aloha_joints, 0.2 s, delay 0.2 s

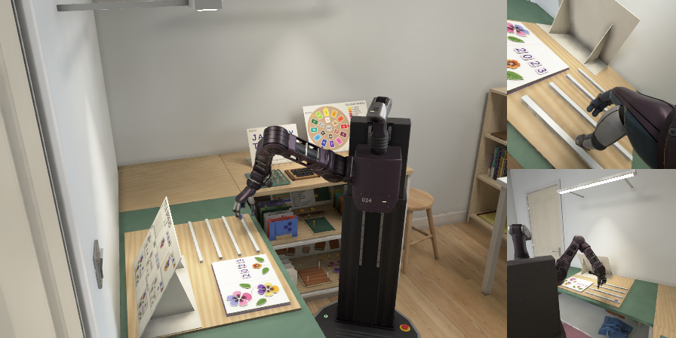R joints 134 35 95 131 -67 -67 -125, 166 -506 907, 9 10 -99, 62 -78 -2, 41, tips 13 12 105, 20 66 105, 5 67 106, -8 34 55, -17 33 50. Torso joints 593. Base. Camera 1783 -24 1819, -89 -24 -39, -25 97 -3
[2.345, 0.604, 1.654, 2.283, -1.165, -1.174, -2.186, 0.51, 0.013, 0.012, 0.105, 0.020, 0.066, 0.105, 0.005, 0.067, 0.106, -0.008, 0.034, 0.055, -0.017, 0.033, 0.050, 0.593, 0.000, 0.000, 0.000]

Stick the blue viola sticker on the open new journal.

[2.489, 0.922, 1.462, 2.107, -1.148, -1.196, -2.331, 0.51, 0.013, 0.013, 0.105, 0.020, 0.065, 0.105, 0.005, 0.066, 0.105, -0.008, 0.034, 0.054, -0.017, 0.033, 0.050, 0.593, 0.000, 0.000, -0.001]
